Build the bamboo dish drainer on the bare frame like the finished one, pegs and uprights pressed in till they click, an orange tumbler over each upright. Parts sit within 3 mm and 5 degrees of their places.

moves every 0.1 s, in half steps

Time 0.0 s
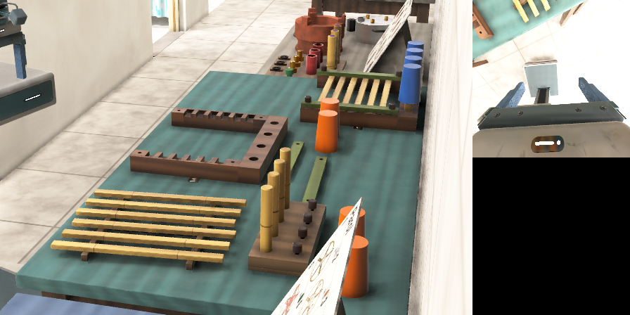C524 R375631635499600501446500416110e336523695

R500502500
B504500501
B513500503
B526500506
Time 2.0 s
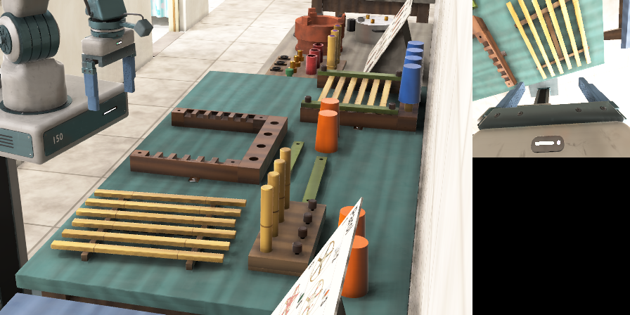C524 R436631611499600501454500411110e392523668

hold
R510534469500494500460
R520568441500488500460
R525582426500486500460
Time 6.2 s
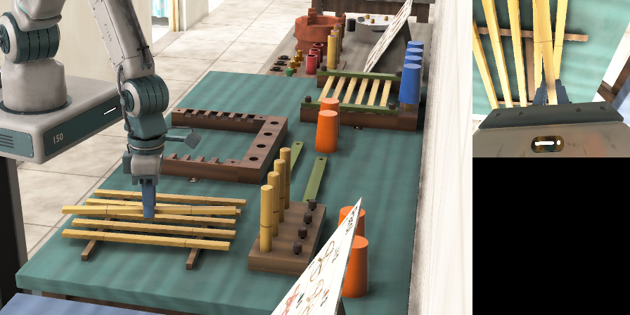C524 R456678581499600500499500400017e422551624

R534492601500468500500
R534496601502466500500
R534498601502466500500
R534498601500468500500
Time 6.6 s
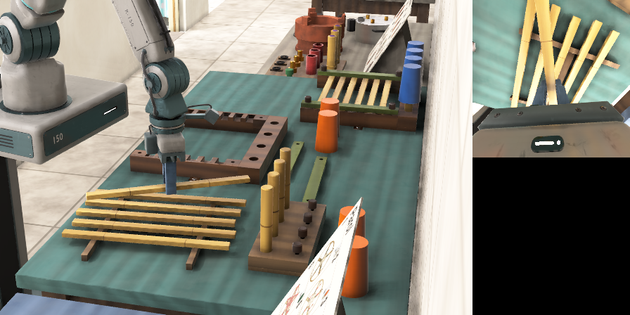C524 R464676605499600500527500404017e425545634

R534498601500468500500
R534500601502468500500
R534500601502468500500
R534500601500466500500
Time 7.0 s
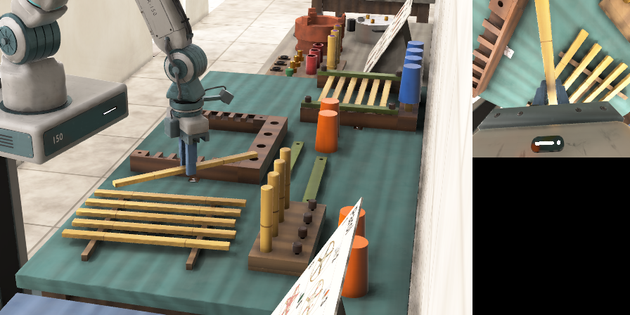C524 R472675625499600500547500411017e429543644

R534502603500466500500
R534504601500468500500
R534504601502468498500
R534504601502468498500
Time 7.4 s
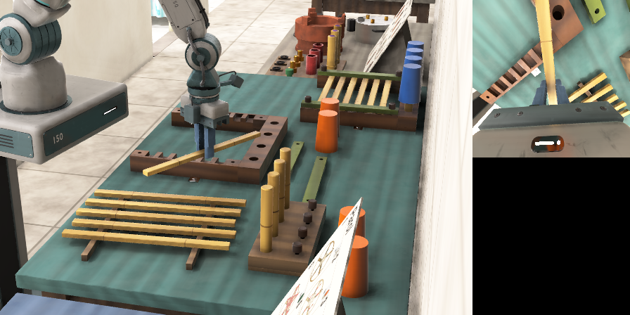C524 R481676649499600500569500428017e435542654

R534504601500468500500
R534506601500468500500
R534506601500468500500
R533508601500466500500
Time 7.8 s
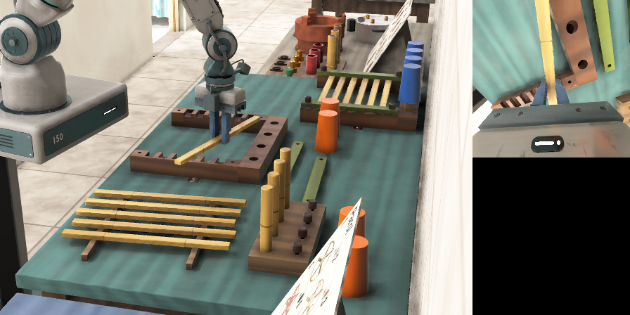C524 R488676668499600499583500445017e441544663

R534510601500466500500
R534512601500468498500
R533520597500468498500
R529526588500472500500
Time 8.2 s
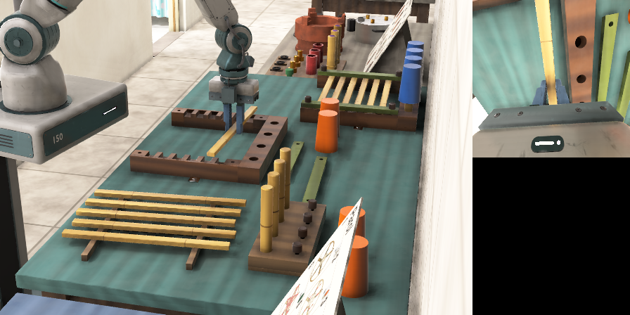C524 R496679690500600499594500467017e448549673

R517530555502482500500
R506528520
R500516500
R500506498
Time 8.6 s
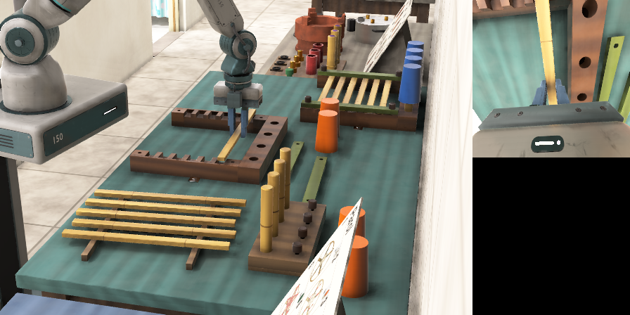C524 R498684697500600500597500475017e453554676

hold
hold
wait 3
R496504499
R495506497
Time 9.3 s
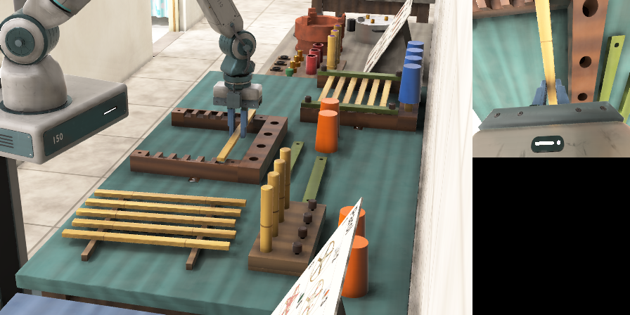C524 R498684697500600500597500474017e453554676

R496508497
R500510498
R498510502
R493508503
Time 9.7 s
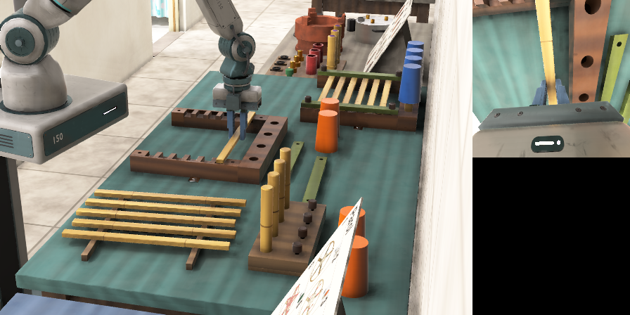C524 R498686696500600500597500475017e453554677

R496510501500500500500
R502512498
R500514498
R500510498
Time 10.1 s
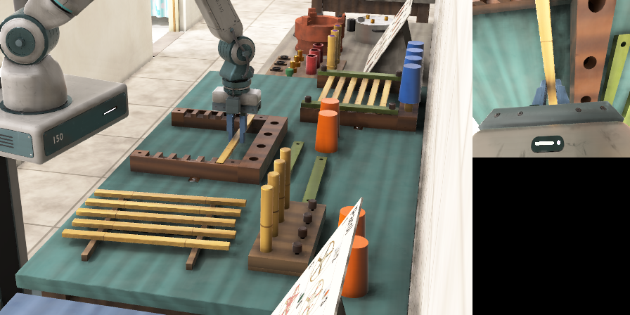C524 R498688696500600500597500475017e454555677

R500506500
hold
hold
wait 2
R500502500500500500510
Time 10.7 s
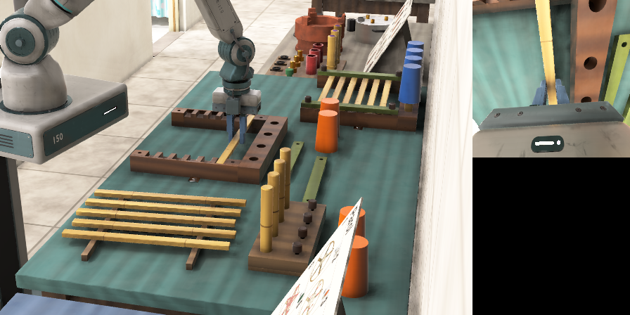C524 R498688696500600500597500475018e455556677

R500502500500500500507
hold
hold
R500488500
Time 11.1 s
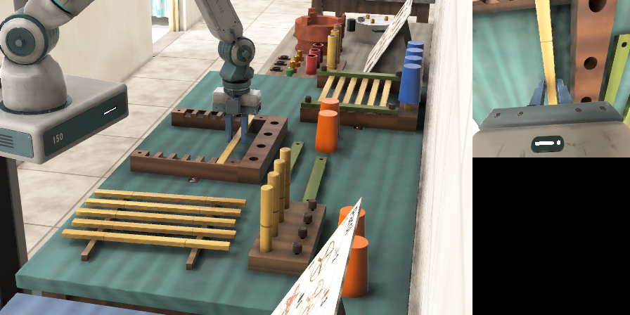C524 R498688696500600500597500475024e455556677

R500462500
R493450486500508500500
R481460461500522500500
R475476444500532500500
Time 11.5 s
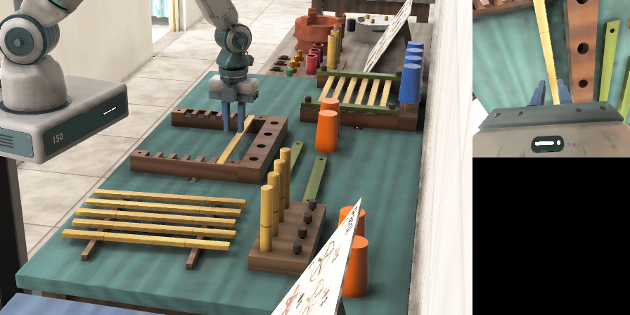C524 R496679693500600499594500467024e448549675

R472486439500534500500
R472494439500536500512
R472498437500536500500
R472498437500536502500
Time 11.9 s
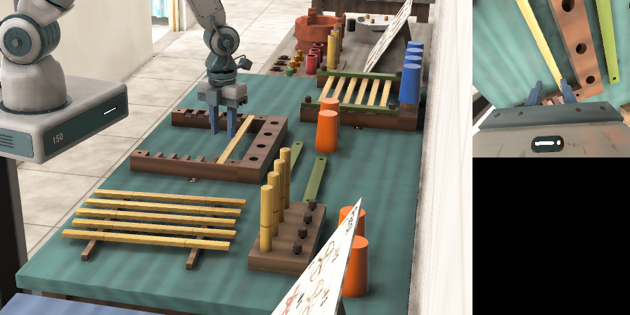C524 R488677678500600499580500440036e443545670

R472498437500536502500
R472502437500534500500
R472502437500534500500
R470502439500536500500
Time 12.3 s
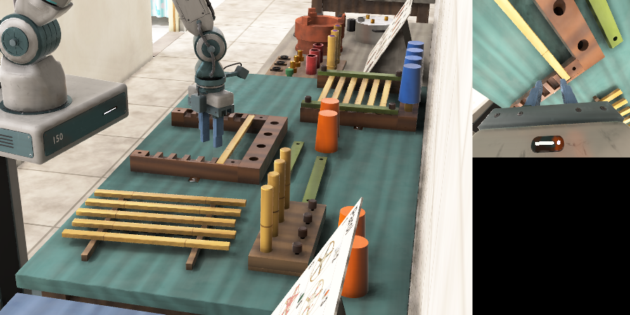C524 R482677665500600500562500421036e439542665

R472504439500536500500
R472504437500536502500
R472504437500536502500
R470506437500534500500
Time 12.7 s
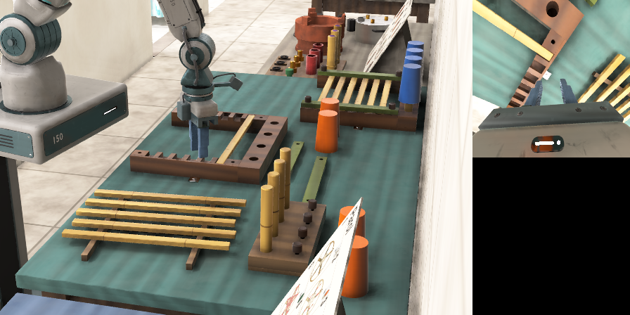C524 R475677651499600500538500408036e436541660

R470508437500536500500
R472508437500536500500
R472508439498536500500
R472510439498536500500
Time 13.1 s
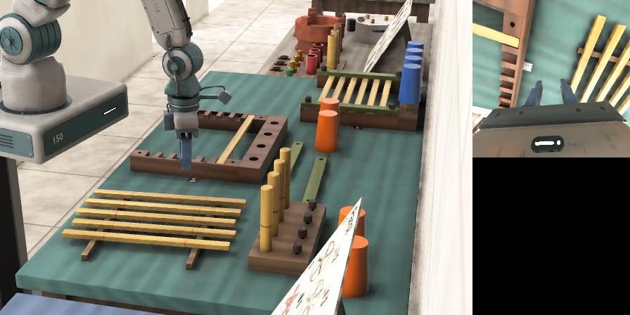C524 R469678638499600500511500401036e433541654

R472512439500534500500
R472518437500534500500
R472528437500534500500
R479532453500526500500
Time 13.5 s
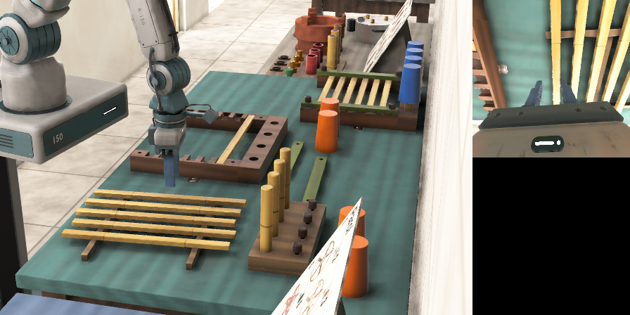C524 R462683625499600500486500401036e432544646

R490532478500512500500
R496524497
hold
hold
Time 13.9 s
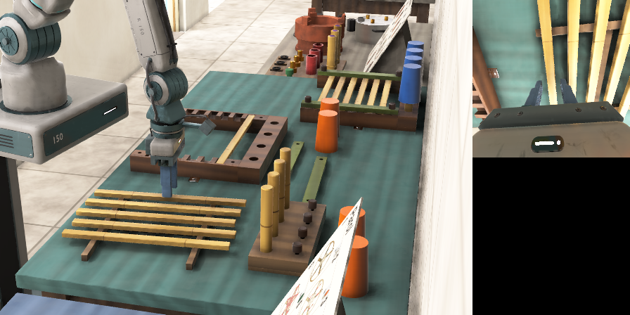C524 R461687624499600500483500401036e434547643

hold
hold
hold
R500520500
R500534500
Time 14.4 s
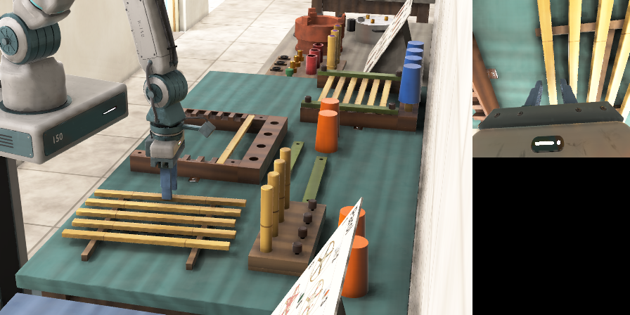C524 R461689624499600500483500401036e435548642

R500530500
R500516500
hold
hold
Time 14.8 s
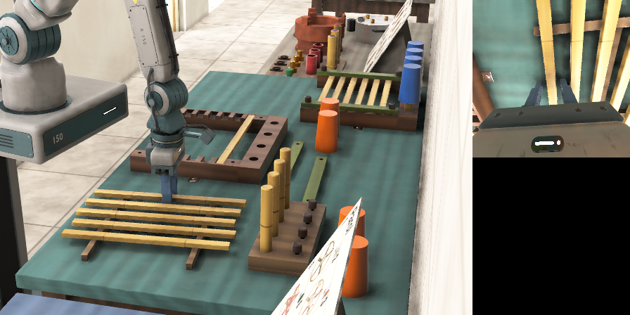C524 R461692624499600500483500401036e437551641

R500502500500500500464
R500502500
hold
hold
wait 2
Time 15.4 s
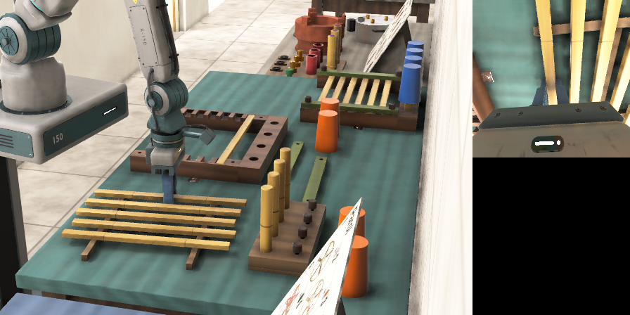C524 R462692624499600500483500401017e438551641

R500458500
R501420504500498500500
R507426526500486500500
R516460550500472502500
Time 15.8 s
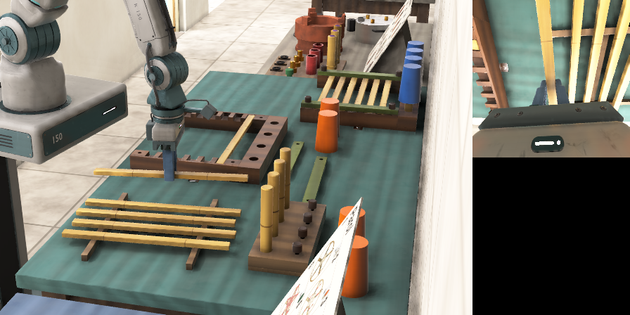C524 R462679626500600500488500401017e430542647

R524482562500466502500
R524488564500466500500
R520494563500464500500
R522496564500464500500
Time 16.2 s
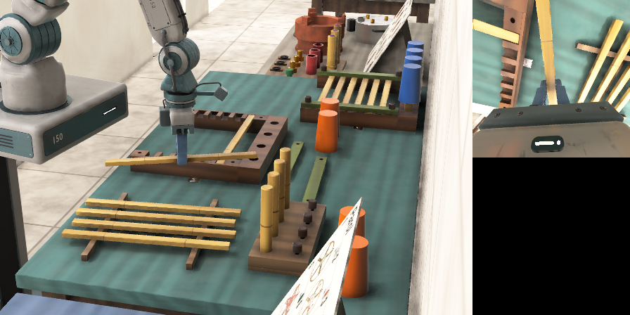C524 R468676641499600499518499402017e431539654

R522498564502464500500
R522498564502464500500e510496533
R522500564500464500500e511498535
R523500566500466500500
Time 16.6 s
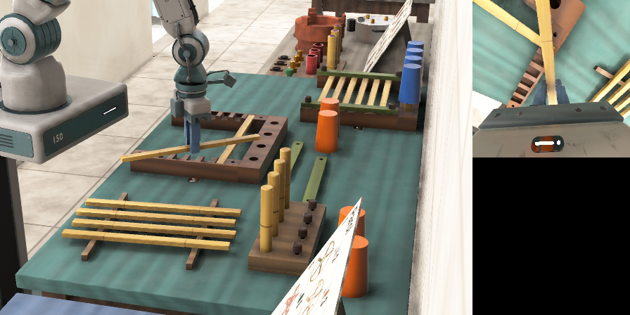C524 R473675655499600499543500410017e433539661

R522502564500466500500
R520502561500464498500
R520502563500464498500
R522502564500464500500
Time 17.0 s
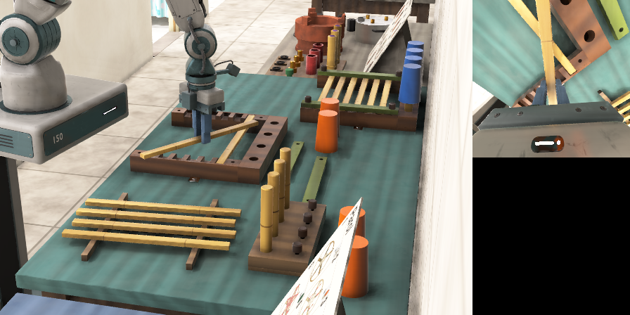C524 R478675668499600499566500425017e436540667

R522504564500464500500
R522506564502466500500
R520508563502466500500
R522508564500464500500
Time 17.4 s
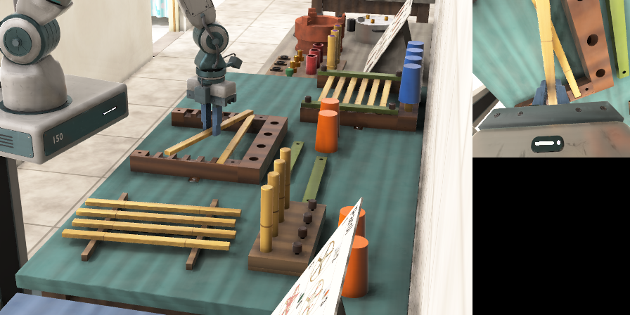C524 R483676682499600499583500445017e440542671

R522510564500464500500
R522512564500466500500
R522520562500466498500
R519528559500468498500
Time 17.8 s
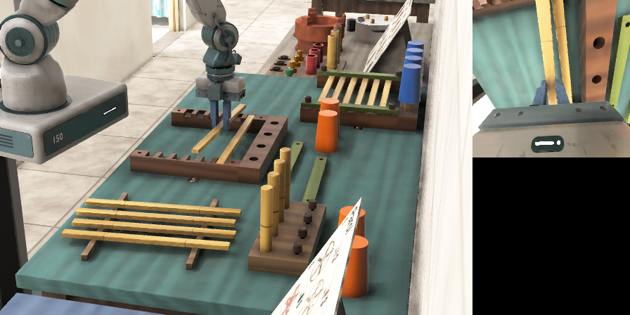C524 R488680696500600499595500469017e445546677

R511532535500480500500
R504528511
R500516500
hold
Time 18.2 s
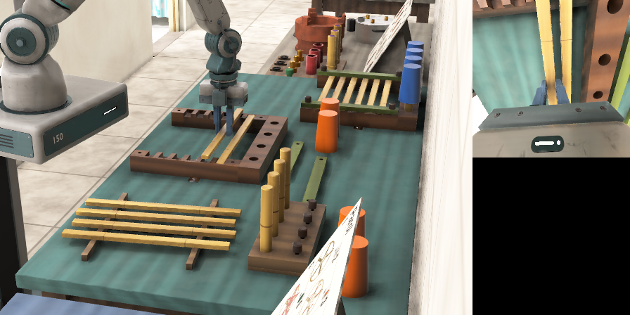C524 R489684699500600499597500474017e449550680

hold
hold
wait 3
R502508498500498500500
R502514498
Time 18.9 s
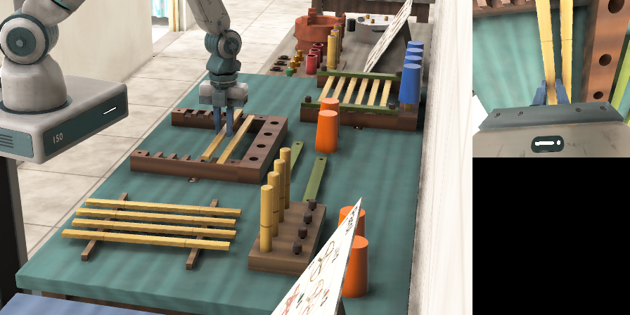C524 R490685698500600499597500475017e450550680

R498512500
R494506501
R498508500
R502512500
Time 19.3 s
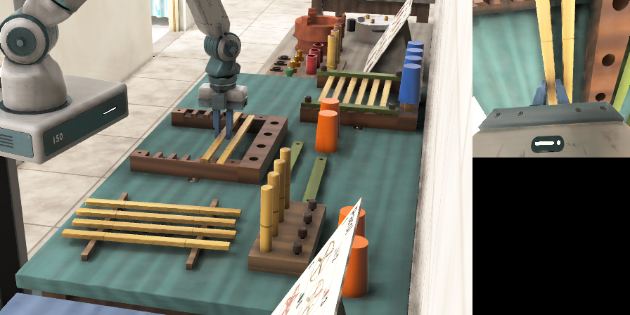C524 R489687698499600499597500475017e451551680

R502512500
R500510500
hold
hold
hold
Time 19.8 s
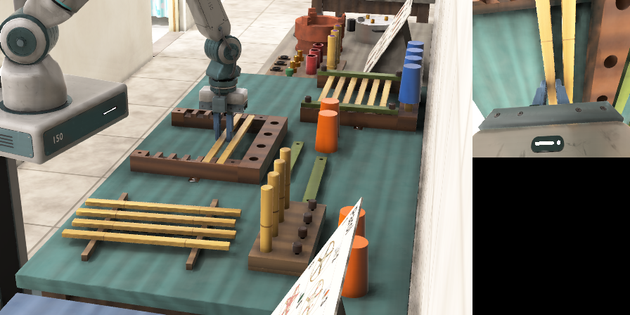C524 R489688699500600499597500475017e452552680

hold
hold
R500502498500500500510
R500502498500500500507
hold
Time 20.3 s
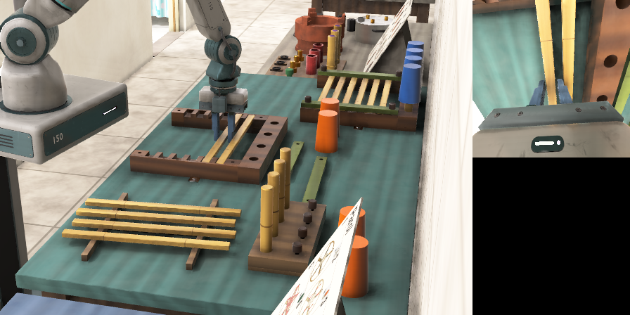C524 R489688698500600499597500475024e452552680

hold
R500488500
R500462502
R495450485500508500500
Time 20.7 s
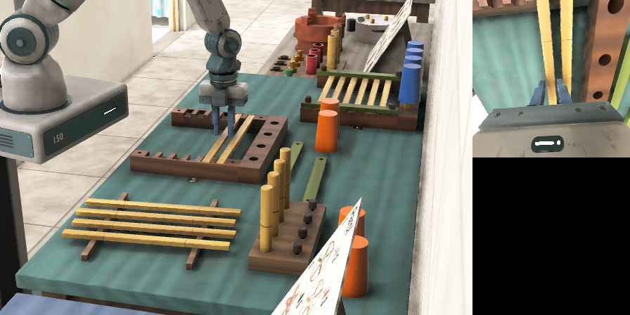C524 R490684699500600499597500475024e449550679

R484460456500522500500
R479476434500532500500
R476486426500536500500
R476494426500536500512
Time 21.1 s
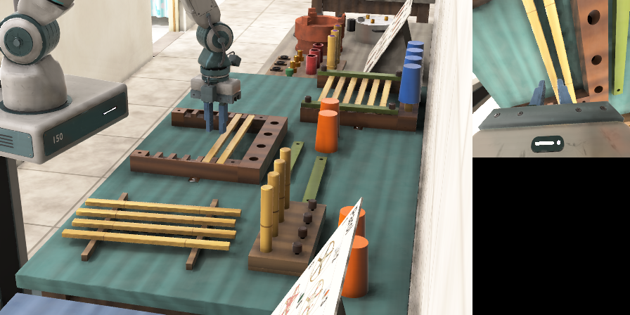C524 R484677684500600499588500452024e442543673

R476498428500536500500
R478498426500536500500
R476500426500534500500
R476502426500536500500
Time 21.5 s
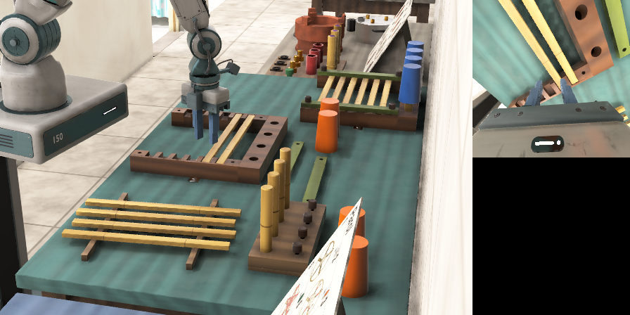C524 R479677669500600499572500431036e438541667

R476502428500536502500
R476502428500536502500
R476504426500536500500
R476504426500534500500
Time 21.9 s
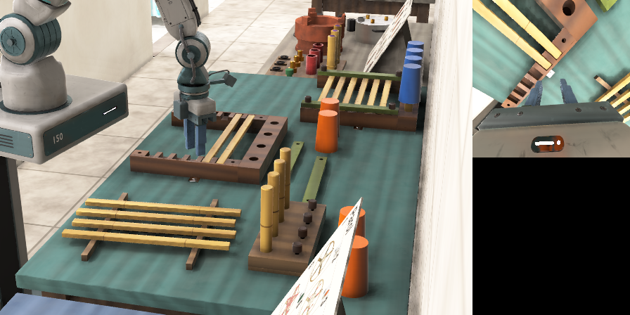C524 R473677653499600500550500414036e434540660

R476504428500534500500
R476506428498536500500
R476508428498536500500
R476508426500536500500
